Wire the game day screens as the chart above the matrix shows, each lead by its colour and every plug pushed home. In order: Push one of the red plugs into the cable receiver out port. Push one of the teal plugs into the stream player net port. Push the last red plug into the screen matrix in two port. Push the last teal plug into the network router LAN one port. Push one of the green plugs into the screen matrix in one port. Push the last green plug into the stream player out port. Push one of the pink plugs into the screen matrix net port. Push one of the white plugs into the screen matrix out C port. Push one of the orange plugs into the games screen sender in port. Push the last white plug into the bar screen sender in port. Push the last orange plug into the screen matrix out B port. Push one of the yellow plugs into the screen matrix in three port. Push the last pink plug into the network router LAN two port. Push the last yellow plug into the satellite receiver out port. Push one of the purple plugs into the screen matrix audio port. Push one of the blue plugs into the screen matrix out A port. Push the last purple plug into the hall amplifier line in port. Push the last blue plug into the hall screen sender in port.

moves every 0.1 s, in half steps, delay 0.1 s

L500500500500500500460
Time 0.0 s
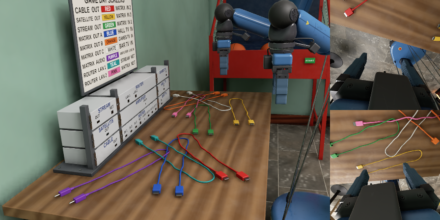C517 R553567587500600500523500597094e627527610 L574567480500600500522500597094e640534519

R502486513501500504500 L501506496500490500460
R507466532502500511500 L502516488500476502460
R512464559504502513500 L505522485500462502500
R515474588504504513500 L504522487500450500500
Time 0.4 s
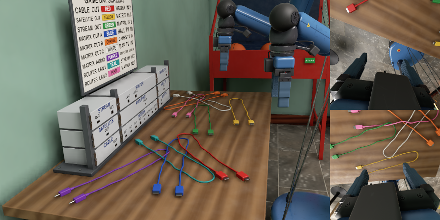C517 R554562594494600502523500597094e631529613 L575570478499600500506500600079e640534519

R518482605502504511500 L504520489500444500460
R519486611502504511500 L502518488500444500468
R517488611504506513500 L502516490500444502500
R517488609507508518500 L502516490497442504500
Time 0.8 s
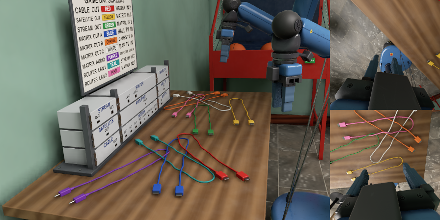C517 R558558617484599503526501596094e641532620 L575575476499600500463500593032e640533520

R517486609508506522500 L504514491497442506500
R517486609508506522500 L504514491495444505500
R519486611508508522500 L504514491495444505500
R519486611510508524500 L502514490497444504500
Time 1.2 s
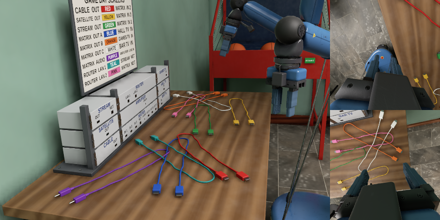C517 R562555641469595509531501595094e651533622 L576578474496600496427500568032e642533521

R517486611510506522500 L502514490498442502500
R517486611511506520500 L502514490498440502500
R515486610509506520500 L501514492496438501500
R517488611507506519500 L502514490494434501500
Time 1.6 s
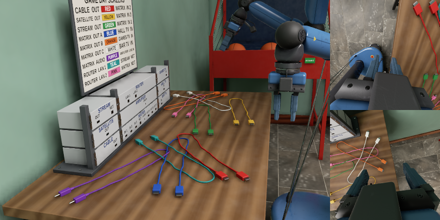C517 R566552666455588517535500594094e657534622 L576581471498600492404500529032e643533521

R517488607507506516500 L502514490490434500500
R516488602506506511500 L501514492480434500500
R512488590504504509500 L502514490472440499500
R509490573 L502516490467452494500
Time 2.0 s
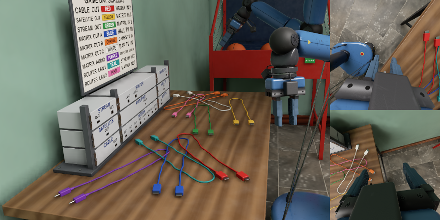C517 R570550687447582521538501592094e654534625 L577585469505598478402500480032e644533521

R506494546 L502516490465460490500
R503498519 L502516488468466488500
L502520486474472489500
L503524484483478493500
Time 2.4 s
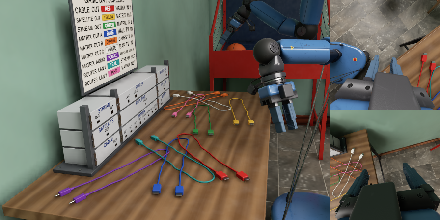C517 R570549694447582522538500592094e652533628 L577589467521589459411500455032e640534518

L502516488491488496500
L503506494496496497500
hold
hold
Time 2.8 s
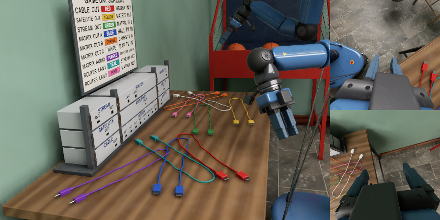C517 R570549693447582522539500592094e652533628 L578591465525586457414500450032e638534517

hold
B503503499
B509512495
B518524490
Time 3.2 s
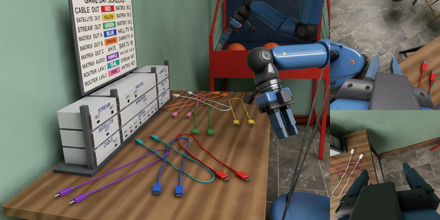C517 R570549693447582522539501592094e650533626 L576590465525586456413500450032e636534515

B526533486
B531539483
B533542482
L496502499 B532541483
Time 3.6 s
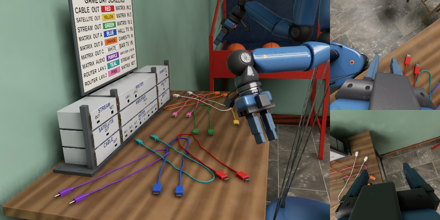C517 R559549684448582525544500590094e637533614 L553591455523587455411500455032e617534504

B528535485
B521527488
B512516492
hold
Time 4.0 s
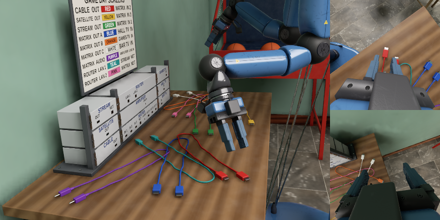C517 R551549677450582527547500588094e627533605 L537592450522587455409501458032e602534496

hold
hold
hold
hold
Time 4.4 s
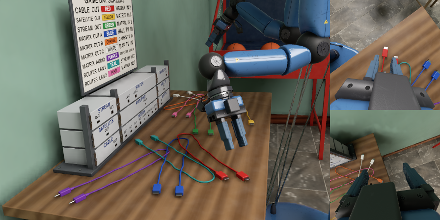C517 R553549679449582527547500588094e627533605 L538591451521586454409500458032e603534496

hold
hold
hold
hold
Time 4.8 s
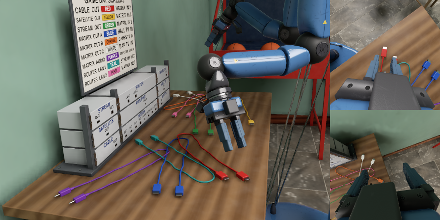C517 R551549678449582527547500588094e627533605 L537591450521587455409500458032e602534496

hold
L500516504
L498532504
L500536498
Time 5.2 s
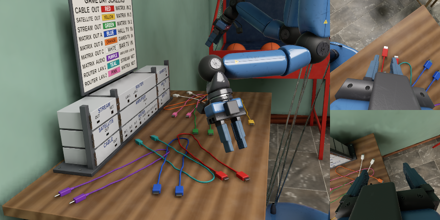C517 R552549678449582527547500588094e627533605 L538594451521586454409500458032e602534496

L503532494
L502518496
L502506498
L502500500
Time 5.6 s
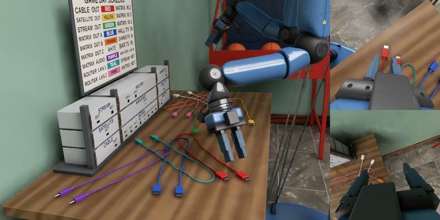C517 R552549678449582527547500588094e627533605 L538599450521586454409500458032e602534496

hold
L500502498
L505514486
L510526477
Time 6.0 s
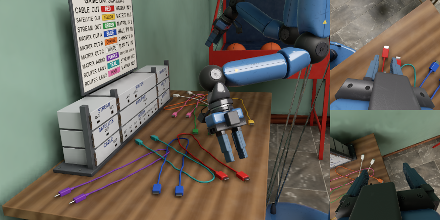C517 R552549678449582527547500588094e627533605 L538600449521587455409500458032e602534496

L512530479
L509526485
L505520488
L503514492500500502468
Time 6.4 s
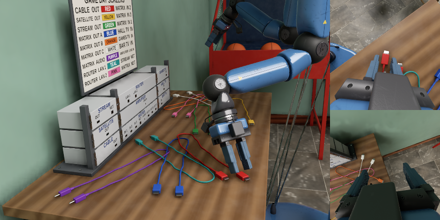C517 R552549678449582527547500588094e627533605 L540606445521587455409500458032e601534496

hold
hold
hold
hold
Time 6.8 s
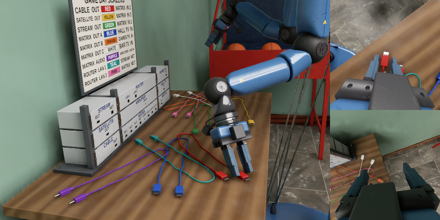C517 R552549678449582527547500588094e627533605 L540607445521587455409499458020e601534496

hold
hold
hold
L498468502500506500500
L489436507500514500500
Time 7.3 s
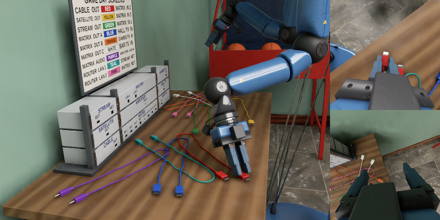C517 R552549678449582527547500588094e627533605 L540604445520587454408499460019e602534496

L468422519500530498500
L451424532498544498500
L441434537498552500500
L438446539500556500500
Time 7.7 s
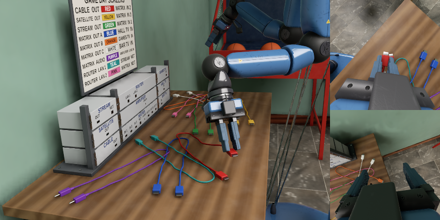C517 R552549678449582527547500588094e627533605 L531588451505586450401500489019e606534496

L438460539500556500500
L439470537500554500500
L439478535500554500500
L441484537500556500500
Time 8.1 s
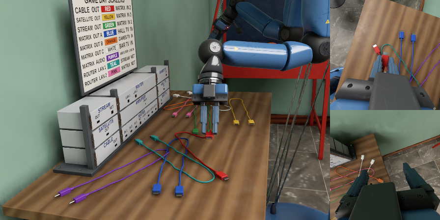C517 R552549678449582527547500588094e627533605 L517581459485586452405500530019e606534496

L441490537500556500500
L441494537500556502500
L443498535502554502500
L443500535502554500500
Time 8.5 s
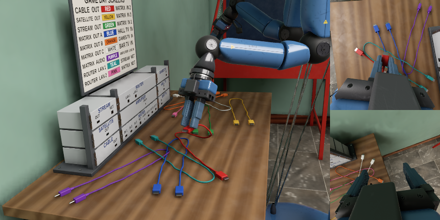C517 R552549678449582527547500588094e627533605 L504580467466586462426500567019e604534495

L443502535500556500500
L443504537500556502500
L443510537500554502500
L441514537500556500500
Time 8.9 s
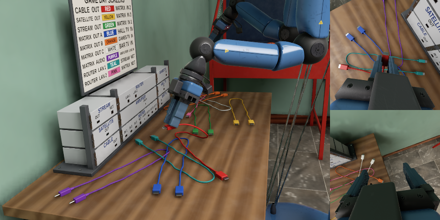C517 R552549678449582527547500588094e627533605 L491581476453586479460500592019e598534495

L438520539500556500500
L436528539500556500500
L436540541500556500500
L436550541502554500500
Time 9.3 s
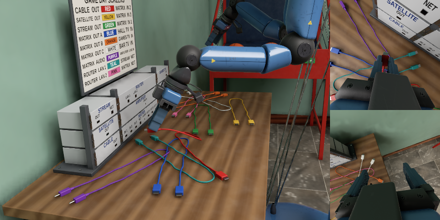C517 R552549678449582527547500588094e627533605 L477588484449586501502501600019e586533494

L434554539502548502500
L433552534500540502500
L439546527500524500500
L452534520
